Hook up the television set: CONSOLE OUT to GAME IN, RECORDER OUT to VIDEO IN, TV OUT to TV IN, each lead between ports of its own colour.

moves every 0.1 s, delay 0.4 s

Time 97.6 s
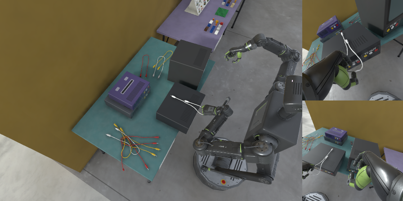C559 R640747469478591463414500552011t517528606i518566607m506544574r490540566l478539559e740735467 L607816405512598513587496450011t518471607i517435608m506456574r490460566l478461559e576777326

L501489499e498495504
hold
hold
hold
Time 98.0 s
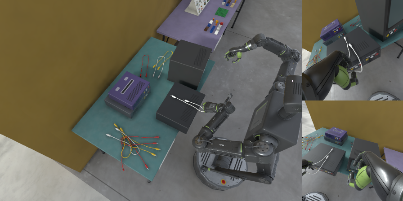C559 R640747469478591463414500552011t517528606i518566607m506544574r490540566l478539559e741735467 L607806405512598513587496450011t518471607i517435608m506456574r490460566l478461559e574773328

hold
R499492499501504500500 L497483494501500500500
R498487501501509500500 L494467488502500500500e488478494
R496493503501513499500 L489460481503500499500e480460484
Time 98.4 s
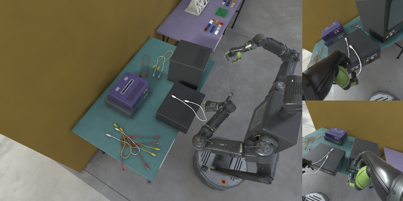C559 R640747469478591463414500552011t517528606i518566607m506544574r490540566l478539559e740736467 L607804405512598513587496450011t518471607i517435608m506456574r490460566l478461559e574772329

R495503504502517499500 L485460474503500499500e479458472
R493511506502518499500 L481464468503501499500e485470461
R492516508501518499500 L479470464503501499500e491482454
R490519509501518499500 L478474463503500498500e495488448
